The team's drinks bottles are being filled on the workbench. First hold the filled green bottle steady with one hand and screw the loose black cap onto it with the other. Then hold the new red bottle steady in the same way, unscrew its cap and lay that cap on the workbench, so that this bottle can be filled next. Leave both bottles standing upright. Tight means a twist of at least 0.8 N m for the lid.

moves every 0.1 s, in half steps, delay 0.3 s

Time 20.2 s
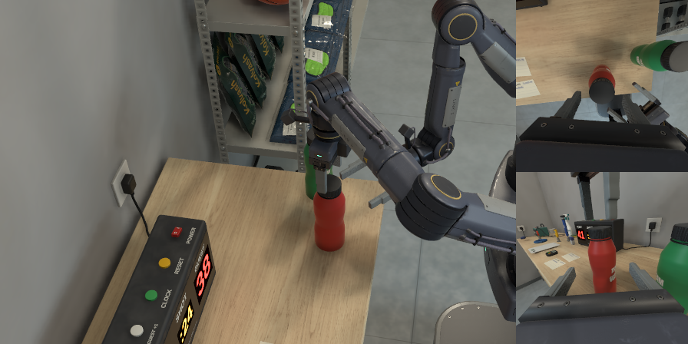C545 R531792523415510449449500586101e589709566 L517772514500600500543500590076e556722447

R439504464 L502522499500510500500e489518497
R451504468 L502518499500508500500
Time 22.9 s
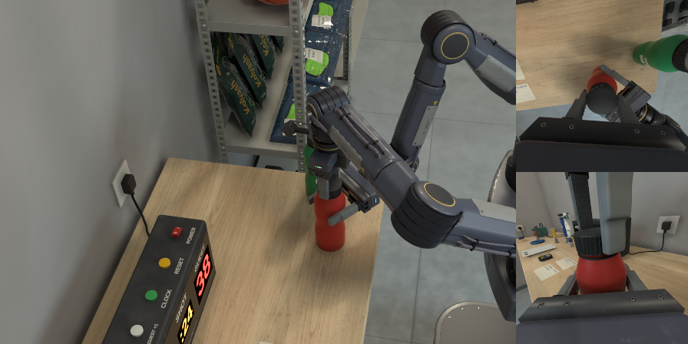C545 R511794510416511446446500584070e583715558 L517780515501600500541500591053e554726446

L502498499498372501500
L502498499498374501500e514480511
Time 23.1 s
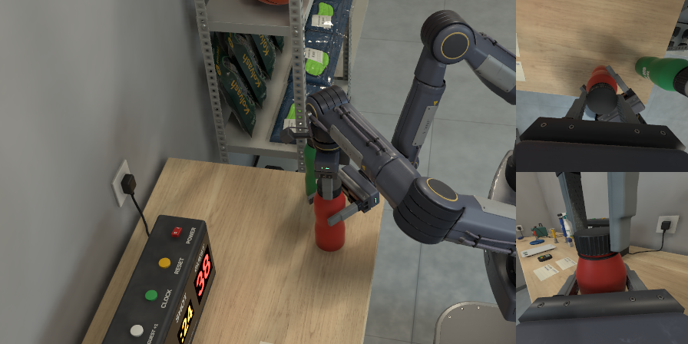C545 R510794511416511448447500585070e583715558 L517780515501600500509500600053e555724446

L502498499498376501500
L502498499500374500500
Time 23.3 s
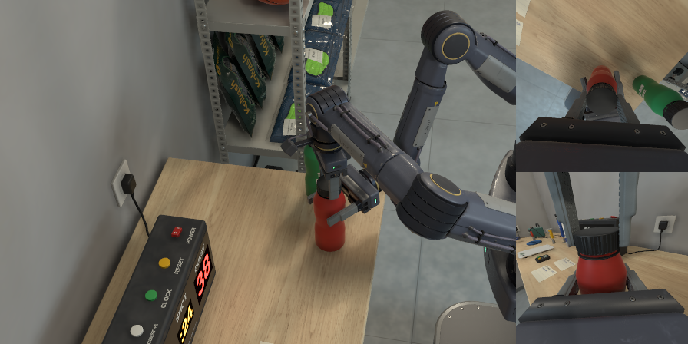C545 R510794511415511449449500586070e583715558 L517779515501600500465500594053e557722447

L502498499498376501500e512480513
L502498501498374501500
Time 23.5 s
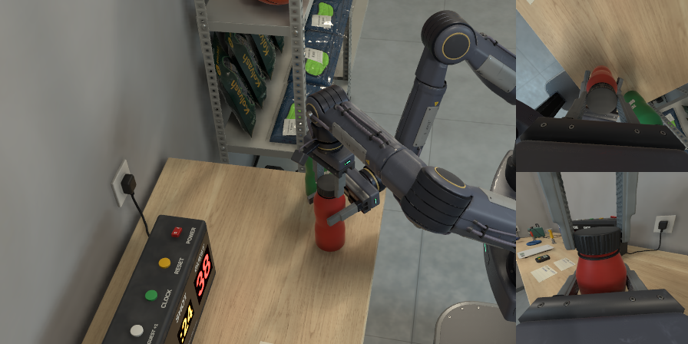C545 R510794511415511449449500586070e583715558 L517779515500600500428500570053e558719448

L502498501500374500500
L504498499500376500500
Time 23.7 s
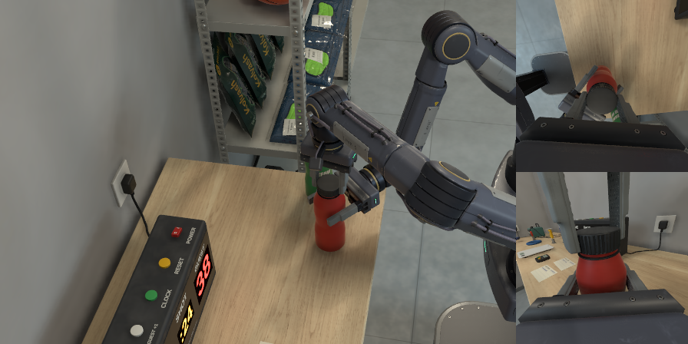C545 R510794511415512449449500586070e584715558 L517779515500600501406500533053e560717449

L504496499500376500500e510486514
L502498501499376498500
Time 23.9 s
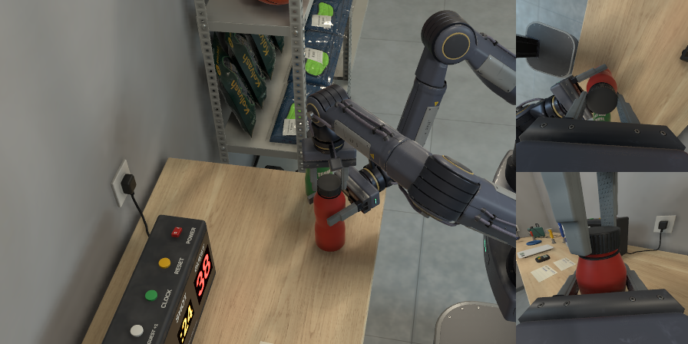C545 R510794511415511449449500586070e583715558 L517779515500600500401500488053e561714450

L502498501501376498500
L502498501500376500500
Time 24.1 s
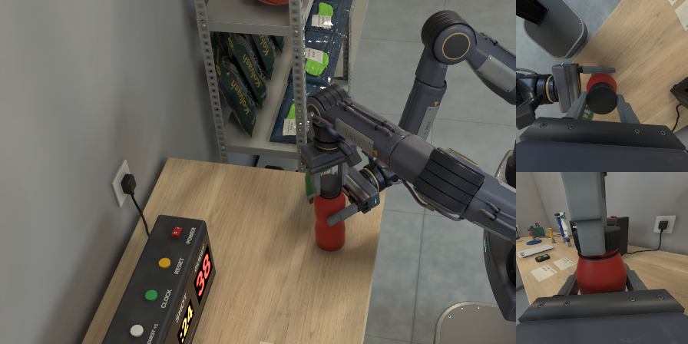C545 R511794511415511449449500586070e583715557 L517779515499600500415500448053e563712452

L504496499500374500500
L502498499502376499500e510488514
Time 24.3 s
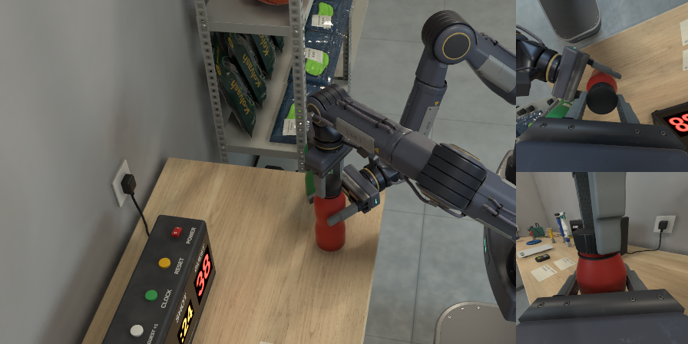C545 R511794511415512449449500586070e583715557 L517779515500600500436500423053e564711453

R502498499498500501500 L502498499502376499500
L502498501500378500500
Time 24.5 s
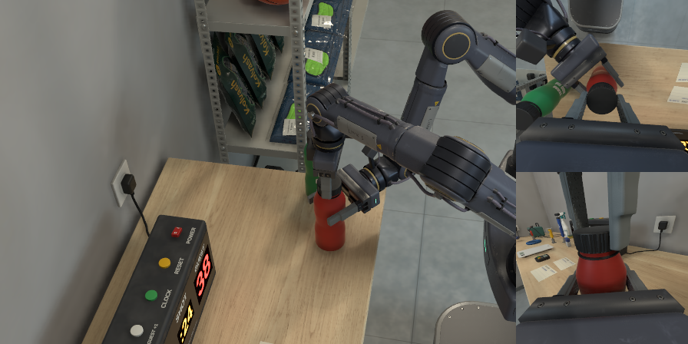C545 R511794511415511449449500586070e584715557 L517779515500600499486499401053e566708455

L502498501500376500500
L502496501501380502500
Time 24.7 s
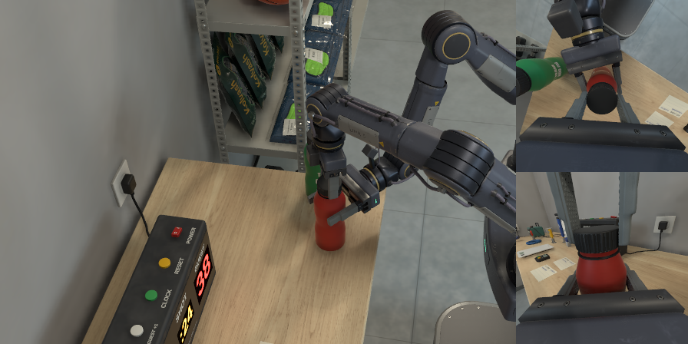C545 R511794511415511449449499586070e583715557 L517779514500600500530500405053e568707456

L502496501502396501500e509492510
L502494501502416501500
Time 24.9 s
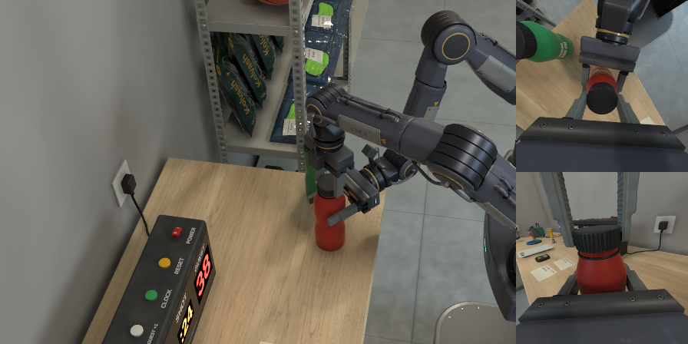C545 R510794511415511449449500586070e583715557 L517779514501600499568499426053e569705458

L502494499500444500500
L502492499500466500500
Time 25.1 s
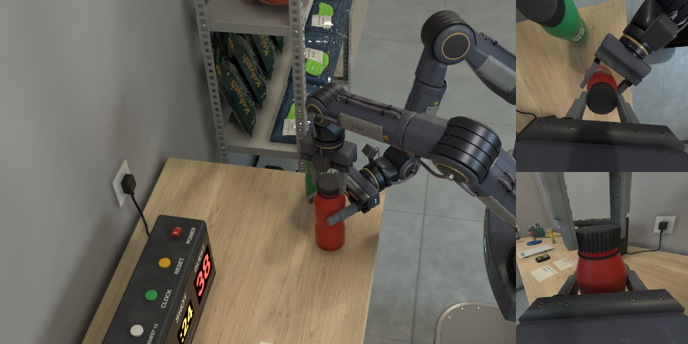C545 R510794511415511449449500586070e583715558 L517779515500600499592499461053e571704461

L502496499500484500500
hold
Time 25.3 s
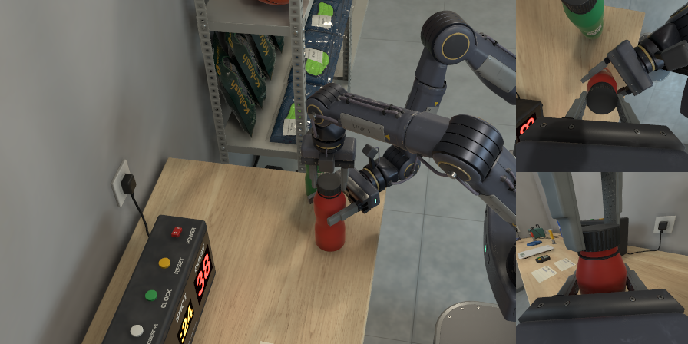C545 R510794511415511449449500586070e583715558 L517778515500600500599500486053e572703461

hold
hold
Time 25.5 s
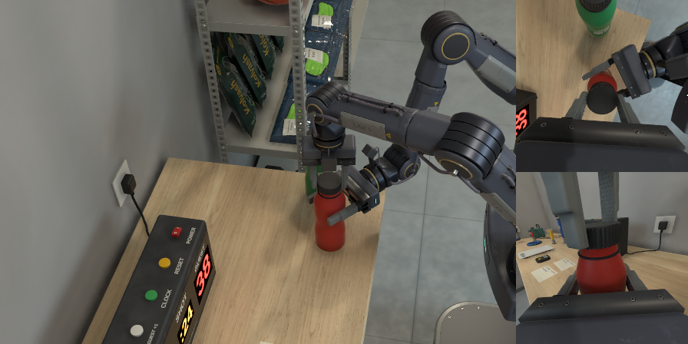C545 R511794511415511449449500586070e583715558 L517778515500600500600500496053e573702462

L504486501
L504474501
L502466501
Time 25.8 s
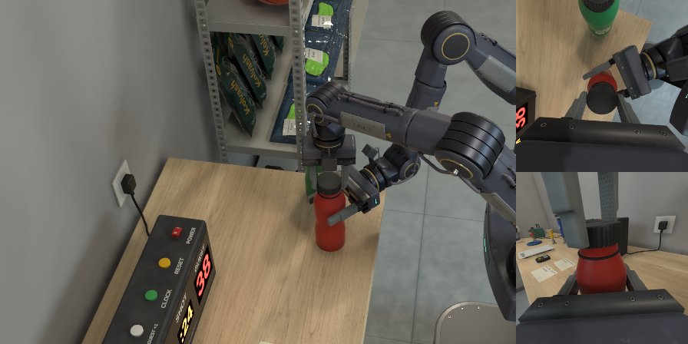C545 R511794511415511449449500586070e583715558 L517778515500600500600500497054e573702462

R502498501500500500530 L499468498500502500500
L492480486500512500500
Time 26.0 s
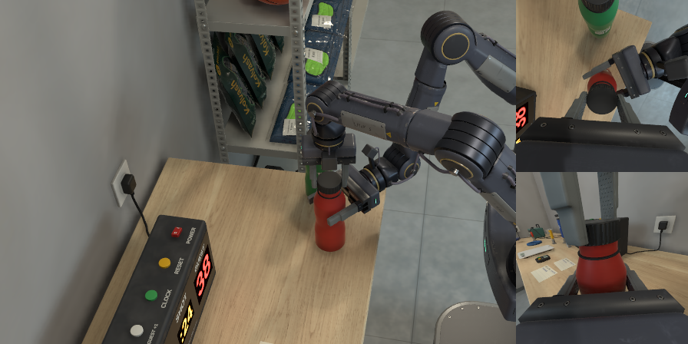C545 R510794511415511449449500586070e583715558 L517776515500600500600500497054e573702462

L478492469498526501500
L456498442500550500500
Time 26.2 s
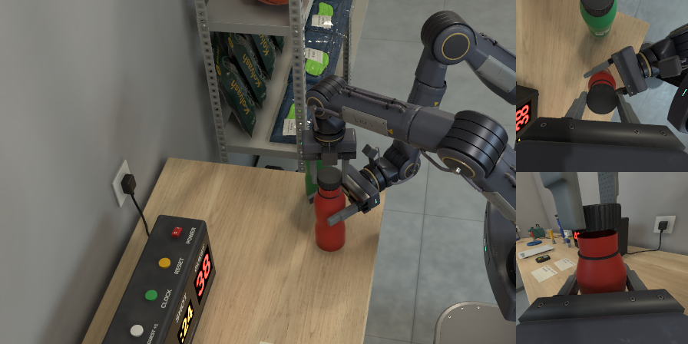C545 R511794511415511449449500586070e583715558 L517774515500600500600500497054e574701462

L437498418500570500500
L424500403500584500500
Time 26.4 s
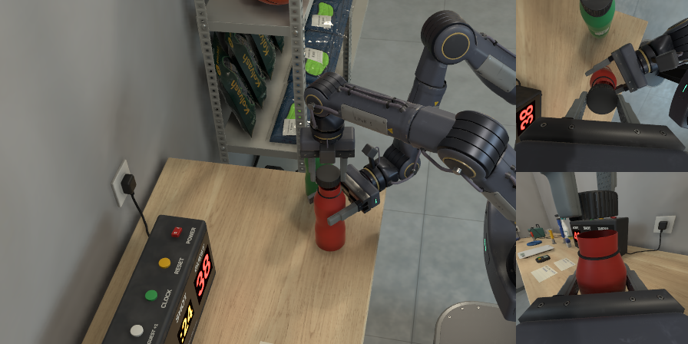C545 R511794511415511449449500586070e583715558 L516771514500600500600500493053e574701461

R504498499 L421508402498588501500
R514498506 L424536403499588502500e455550461
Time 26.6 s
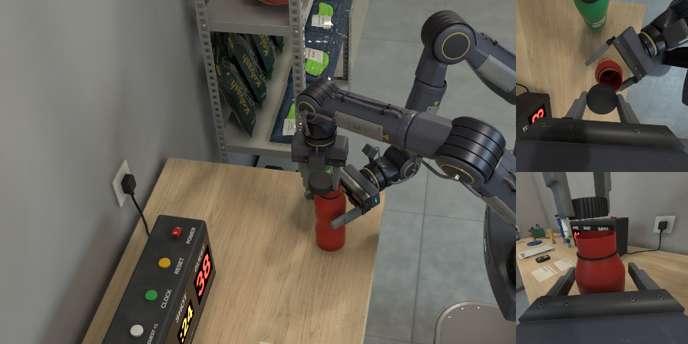C545 R511794511415511449449500586100e583715558 L511771506500600500596500472053e572702459

R530496516 L428570409501586502500
R561492536 L437606420500574500500
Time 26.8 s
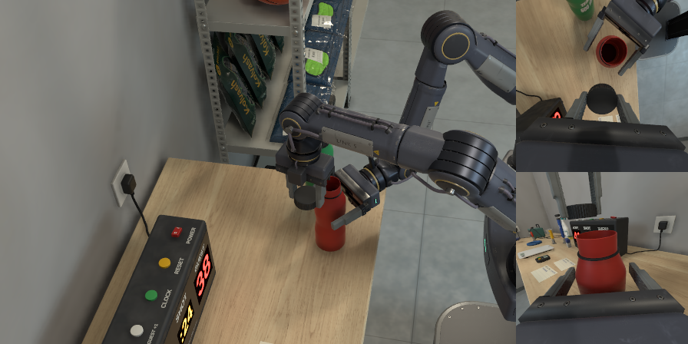C545 R511794511415511449449500586100e583715558 L502771496501600500583500444053e569705455

R583486549500500500500 L455622444498556501500
R588478553503502495500 L476632469499532502500
